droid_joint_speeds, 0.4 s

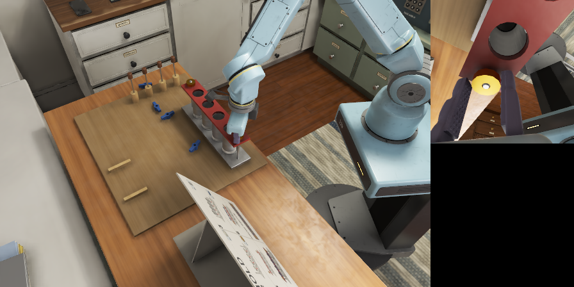R joints 28 41 49 110 -57 57 -133, 535 50 998, 1 0 -100, -33 -94 0, 36. Torso joints 581. Camera 640 693 1703, -4 -64 -76, -100 7 -2

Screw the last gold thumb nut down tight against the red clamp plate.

[-0.01, 0.01, 0.01, -0.01, -0.01, 0.02, -0.06, 0.72, 0.000]
